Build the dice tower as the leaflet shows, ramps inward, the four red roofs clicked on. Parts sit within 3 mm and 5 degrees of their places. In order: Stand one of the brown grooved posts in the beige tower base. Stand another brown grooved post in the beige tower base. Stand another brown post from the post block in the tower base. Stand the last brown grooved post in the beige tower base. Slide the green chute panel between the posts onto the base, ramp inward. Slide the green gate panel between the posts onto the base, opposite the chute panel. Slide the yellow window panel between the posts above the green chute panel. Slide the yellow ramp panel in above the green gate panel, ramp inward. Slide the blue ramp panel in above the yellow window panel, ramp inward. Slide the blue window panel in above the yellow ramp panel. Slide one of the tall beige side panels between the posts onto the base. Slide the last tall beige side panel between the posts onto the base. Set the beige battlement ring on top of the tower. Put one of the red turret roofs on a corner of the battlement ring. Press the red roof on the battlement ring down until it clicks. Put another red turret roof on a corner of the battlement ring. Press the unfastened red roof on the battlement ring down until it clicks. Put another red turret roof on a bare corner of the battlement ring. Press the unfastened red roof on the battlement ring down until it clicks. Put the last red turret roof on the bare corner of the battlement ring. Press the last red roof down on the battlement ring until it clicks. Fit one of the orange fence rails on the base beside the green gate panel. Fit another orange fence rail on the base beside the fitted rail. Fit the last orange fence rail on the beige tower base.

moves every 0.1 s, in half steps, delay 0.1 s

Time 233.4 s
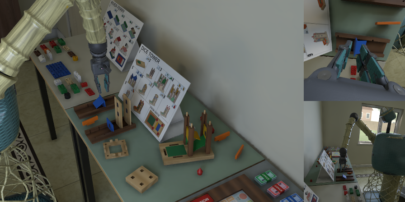C536 R436756636500600499407499463024e436600563

R492540504503482500500
R497516500
R500502500500500500500
R501500498
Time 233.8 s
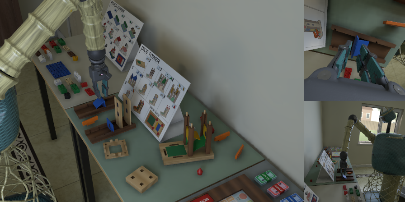C536 R434763637500600501412500452024e438607569

hold
hold
R498510499502500497500
R498520499503502492500
R497520500
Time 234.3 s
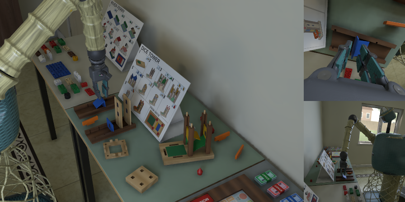C536 R434764637501600501412501453024e437607570

R497514500501500498500
R501508498
hold
R499500502
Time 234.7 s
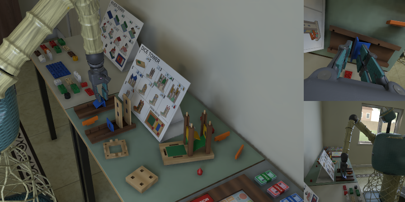C536 R434768637503600502412503453024e434607574

hold
hold
hold
R500500500500500500476
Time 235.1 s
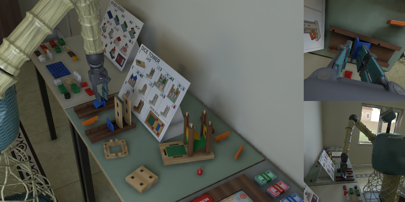C536 R434768637503600502412504453024e434607574

hold
hold
hold
hold
